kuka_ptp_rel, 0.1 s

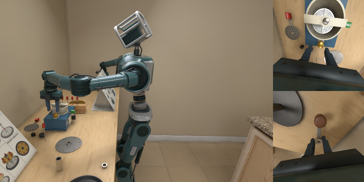R joints 62 83 -82 53 -89 75 110, 303 -728 60, -13 -11 -99, 64 -77 0, 24. L joints 89 37 -93 84 -90 86 -50, 529 193 144, 0 -1 -100, -99 12 0, 42. Torso joints 484. Base. Camera 138 1088 606, -11 -94 -33, -99 9 8

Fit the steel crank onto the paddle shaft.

R: PTP_REL {A1 1.55, A2 0.79, A3 1.23, A4 4.45, A5 -2.23, A6 1.78, A7 -2.10}
R: GRIP(0.5)
L: PTP_REL {A1 -0.38, A2 -0.09, A3 0.63, A4 -3.13, A5 0.29, A6 -0.97, A7 3.00}
L: GRIP(42.7)
